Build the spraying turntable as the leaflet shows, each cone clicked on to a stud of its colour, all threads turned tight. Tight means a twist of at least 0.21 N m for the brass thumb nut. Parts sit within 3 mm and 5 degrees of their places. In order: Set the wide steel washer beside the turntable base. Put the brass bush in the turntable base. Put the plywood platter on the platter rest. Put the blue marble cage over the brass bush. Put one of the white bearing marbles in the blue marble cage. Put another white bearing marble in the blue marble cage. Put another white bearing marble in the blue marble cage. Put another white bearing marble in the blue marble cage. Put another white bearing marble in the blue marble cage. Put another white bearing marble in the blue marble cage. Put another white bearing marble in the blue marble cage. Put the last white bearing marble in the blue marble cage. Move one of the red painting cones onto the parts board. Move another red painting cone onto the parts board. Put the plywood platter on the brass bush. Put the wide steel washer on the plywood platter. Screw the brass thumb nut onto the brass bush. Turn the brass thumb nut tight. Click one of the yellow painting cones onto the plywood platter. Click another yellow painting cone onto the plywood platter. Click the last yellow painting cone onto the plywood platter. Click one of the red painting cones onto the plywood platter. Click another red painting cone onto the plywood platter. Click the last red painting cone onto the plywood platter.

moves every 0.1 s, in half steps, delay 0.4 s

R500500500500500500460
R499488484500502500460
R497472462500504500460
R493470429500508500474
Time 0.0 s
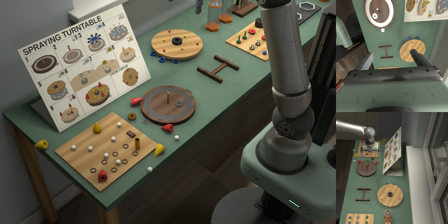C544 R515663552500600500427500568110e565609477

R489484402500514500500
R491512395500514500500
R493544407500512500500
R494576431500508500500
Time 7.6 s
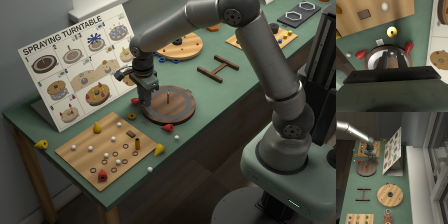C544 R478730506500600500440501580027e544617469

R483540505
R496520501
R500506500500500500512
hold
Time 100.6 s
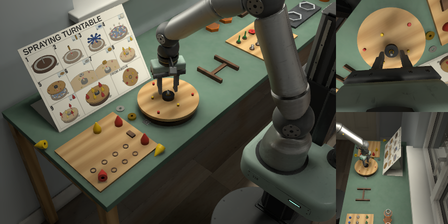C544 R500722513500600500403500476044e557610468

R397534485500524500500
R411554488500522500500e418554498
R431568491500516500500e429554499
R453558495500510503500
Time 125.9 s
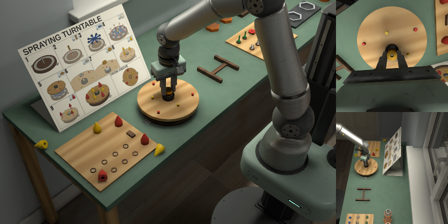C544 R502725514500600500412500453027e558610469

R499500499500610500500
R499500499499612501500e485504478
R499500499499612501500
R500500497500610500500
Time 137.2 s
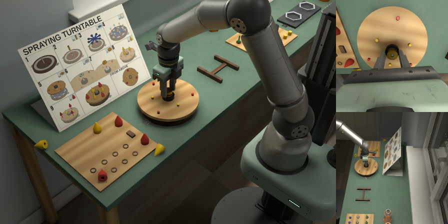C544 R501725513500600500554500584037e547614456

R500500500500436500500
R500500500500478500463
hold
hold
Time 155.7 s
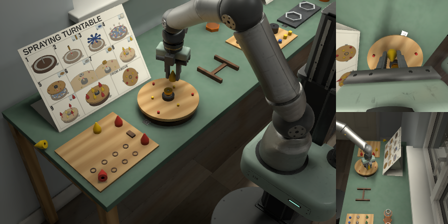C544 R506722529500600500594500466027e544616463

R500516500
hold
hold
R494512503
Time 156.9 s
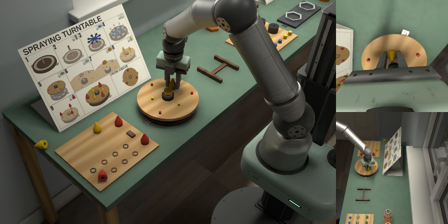C544 R506730527500600500594500466027e541618464

R501512499
R501506499
R500500497
hold
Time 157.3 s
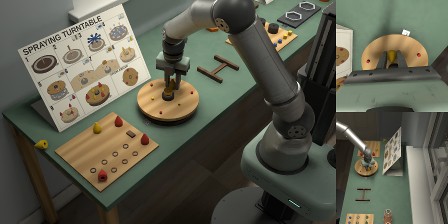C544 R506731528500600500594500465027e540618464

R500500500
hold
hold
hold
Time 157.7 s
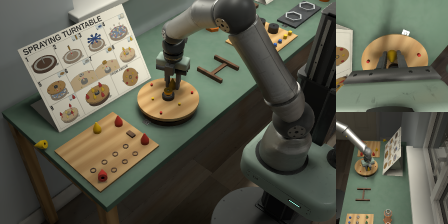C544 R506731527500600500594500465027e541618463

R500498500
hold
R500498500499500501511
hold
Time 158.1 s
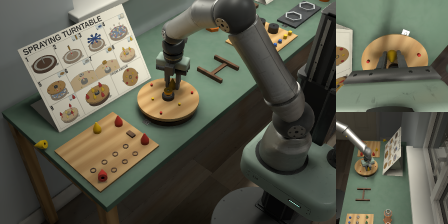C544 R506731527500600500594500466027e541618463

hold
hold
hold
hold
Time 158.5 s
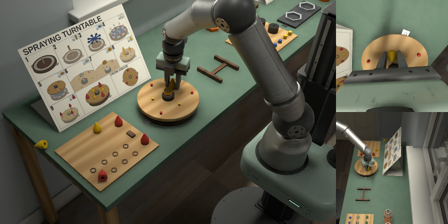C544 R506731527500600500594500466038e541618464

R500470500
R496438496500500500506
R472430480
R444440462
R422462447
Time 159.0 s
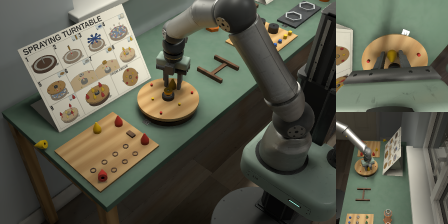C544 R506730527500600500594500466038e541618464

R408486436
R401500431
R402500433
R402500433
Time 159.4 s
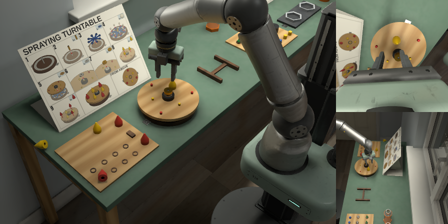C544 R495715520499600500594500466044e545615457

R402502433500500500500
R402502433
R404504434
R409512437
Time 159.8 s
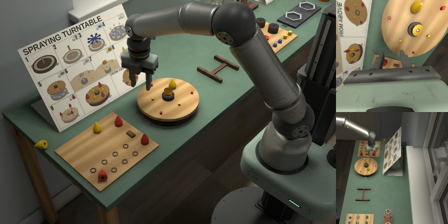C544 R476715506500600500594500466044e539619452

R418520443
R441526459
R465526475
R486514491
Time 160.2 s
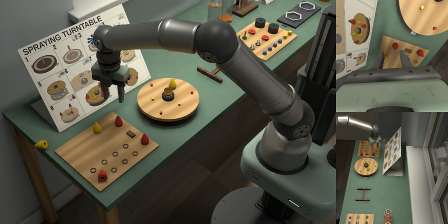C544 R454716491500600500594500466044e528627446

R496504498
hold
hold
hold
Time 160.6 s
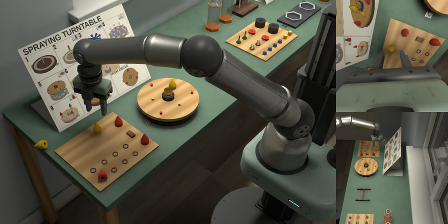C544 R443721483500600500594500465044e520636444

R497526491
R492554483
R493568487
R499564496
R500552500
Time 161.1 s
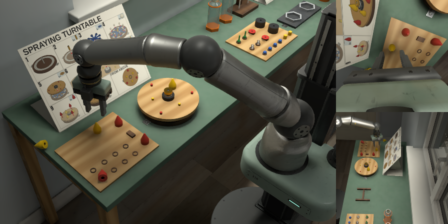C544 R443721483500600500594500466044e520636444

R500538500
R500520500
R500506500
hold
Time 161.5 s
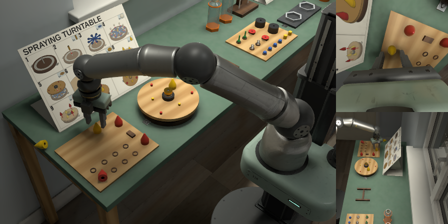C544 R442735481500600500594500466044e515642443

R500500500500500500460
R500500500500500500460
R500500500500500500460
R500498500500500500490
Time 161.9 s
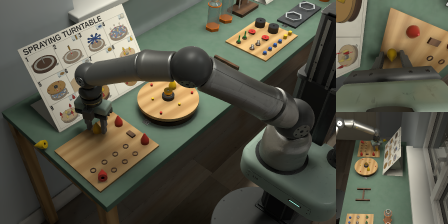C544 R442739481500600500594500466044e515643443

R500498500500500500490
R500500500500500500490
hold
hold
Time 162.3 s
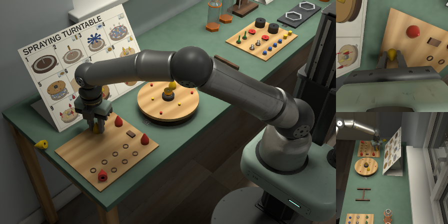C544 R442739481500600500594500466026e515643443

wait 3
R508474506
R518444513500504500500
R535424522500508500500
R550420532500510500500e544450499
R567428544500514500500
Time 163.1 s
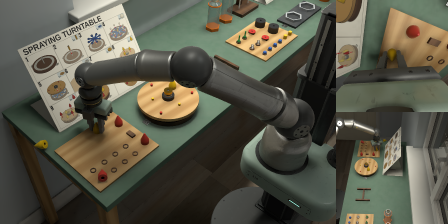C544 R442737481500600500594500466025e516642443

R577446548500516500500
R587470556500518497500
R591488560500518497500
R592498561500520500500
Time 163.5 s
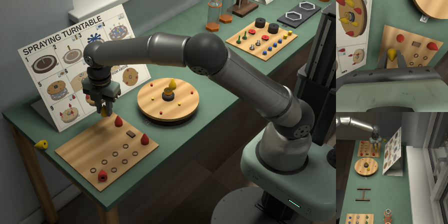C544 R453721488499600500591501458025e525631443

R592502558500520500500
R587508556501518499500
R577516551501516499500
R550524532500510500500
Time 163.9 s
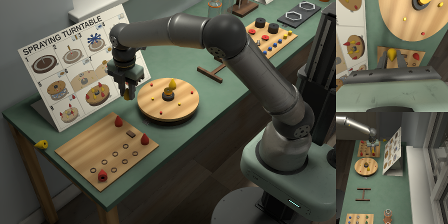C544 R470716500500600500585500447025e533623446

R522528515
R506520503
hold
R500500500500502500500
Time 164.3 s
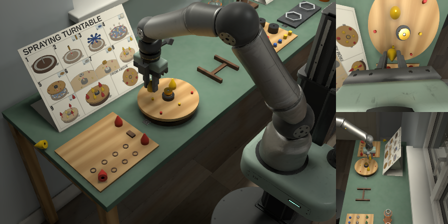C544 R488719511499600500577500436025e540618450

hold
hold
R493516493
R486530486
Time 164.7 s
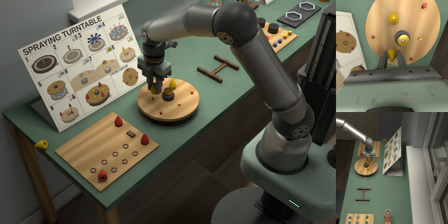C544 R490722512500600500577500436025e539618451

R490532490
R499524496
R500514500500500500500
hold
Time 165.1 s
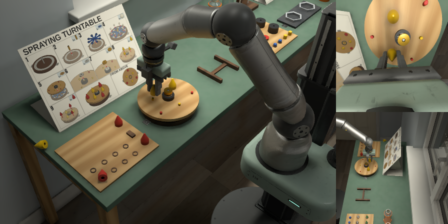C544 R488726511500600500576500435025e537620451

hold
hold
R502512496
R502526493
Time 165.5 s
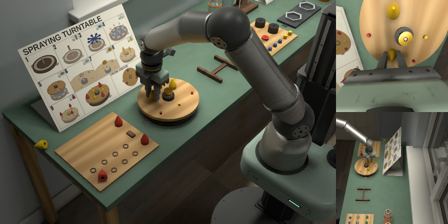C544 R488729510500600500576500435025e536621451

R502526493
R502530496
R502530496
R502532496
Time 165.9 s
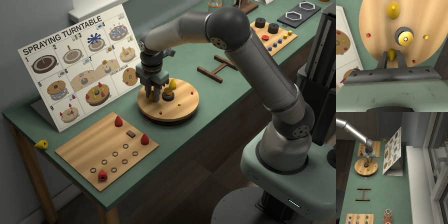C544 R488730510499600500576501435025e535621451

R502532496
hold
R503522497
R503512497
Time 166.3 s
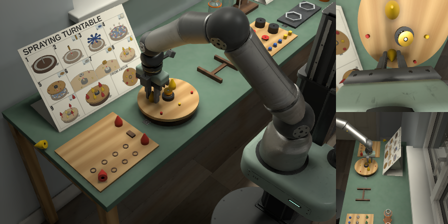C544 R488731510499600500576501435026e535622451

R502506496
R500500497
hold
R501500499
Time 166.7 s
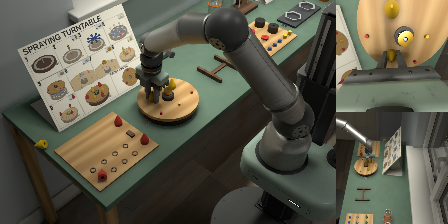C544 R488731510500600500576500435026e535622451

hold
hold
hold
R500498500
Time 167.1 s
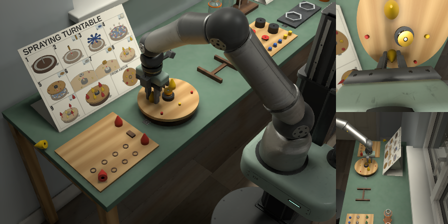C544 R488731510500600500577500436025e535622451

hold
R500498500499500499512
hold
hold
